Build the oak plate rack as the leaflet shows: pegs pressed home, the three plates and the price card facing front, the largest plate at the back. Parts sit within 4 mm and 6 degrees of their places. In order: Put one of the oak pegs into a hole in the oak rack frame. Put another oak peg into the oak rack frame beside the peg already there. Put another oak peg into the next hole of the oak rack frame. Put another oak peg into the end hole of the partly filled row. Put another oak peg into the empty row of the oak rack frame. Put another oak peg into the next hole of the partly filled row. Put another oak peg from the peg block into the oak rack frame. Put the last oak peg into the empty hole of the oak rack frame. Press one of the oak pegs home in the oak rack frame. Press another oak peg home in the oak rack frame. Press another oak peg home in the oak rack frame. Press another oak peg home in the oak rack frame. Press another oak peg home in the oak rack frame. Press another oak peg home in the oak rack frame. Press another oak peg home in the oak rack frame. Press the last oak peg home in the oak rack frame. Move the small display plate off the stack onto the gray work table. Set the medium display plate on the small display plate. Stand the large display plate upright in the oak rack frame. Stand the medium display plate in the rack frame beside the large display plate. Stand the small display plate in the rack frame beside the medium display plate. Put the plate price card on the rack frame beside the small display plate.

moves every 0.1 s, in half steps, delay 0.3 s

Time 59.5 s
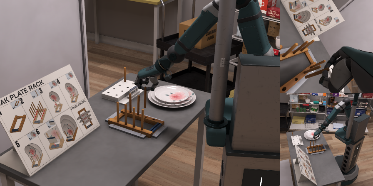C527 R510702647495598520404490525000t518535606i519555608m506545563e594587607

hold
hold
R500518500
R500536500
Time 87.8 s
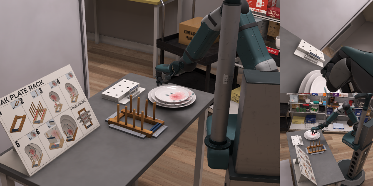C527 R527708686481594527448467579000t521544580i518546624m506544574e587600605

R522528620507514504500
R520532604506510502500
R514538569504506501500
R508542534
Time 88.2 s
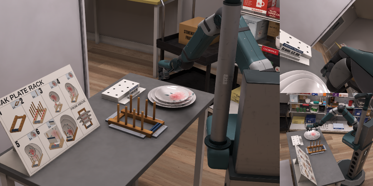C527 R531714714482593533457463582000t521544580i518548625m506544574e585613620

R504526512
R502508504502500501500
hold
R500500500
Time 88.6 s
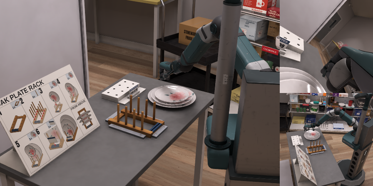C527 R533721724483592535460461583000t521544580i518548625m506544574e584622627

R500504500
R498518499
R498532499
R498532499
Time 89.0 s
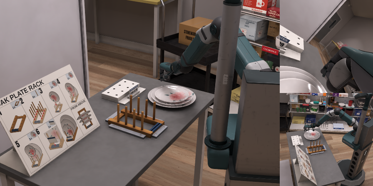C527 R533722724483592535460461583000t521544580i518548625m506544574e584622627

R501524498
R502512497
R503506492
R505506484
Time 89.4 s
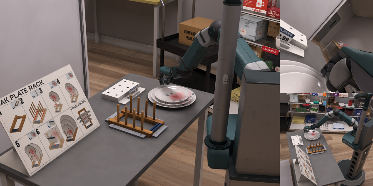C527 R533728723483592535460461583000t521544580i518548625m506544574e583626629

R510506478
R513504473
R516506468i500498499
R515506467i500497499
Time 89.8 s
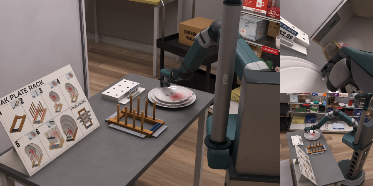C527 R534729721483592535460461583000t521544580i517550625m506544574e583625628

R514506468
hold
R501502498i500496499
R498500506
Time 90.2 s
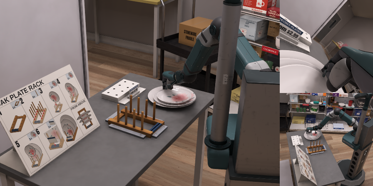C527 R537730714483592535460461583000t521544580i517549625m506544574e584622626

R497494508
R497486505
R499478502
R503470495i500501501
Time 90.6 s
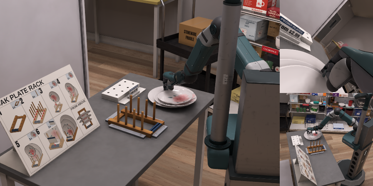C527 R537730714483592535460461583000t521544580i517547624m506544574e584622627

R504466491i500502501
R503476492
hold
hold
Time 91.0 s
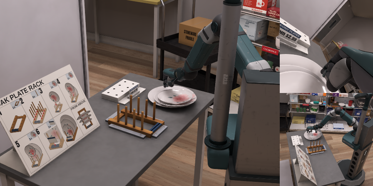C527 R537724714483592535460461583000t521544580i517547624m506544574e585617624

hold
R504512493
R508524488
R508526491
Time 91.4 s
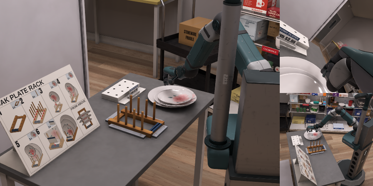C527 R537723713483592535460461583000t521544580i518548625m506544574e586616623

R504522493
R507516486
R512510474
R514506468
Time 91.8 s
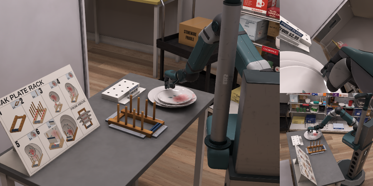C527 R539728711483592535460461583000t521544580i518548625m506544574e585619625

R514506468
R513504470i500498499
R513502470i500496499
R508500484
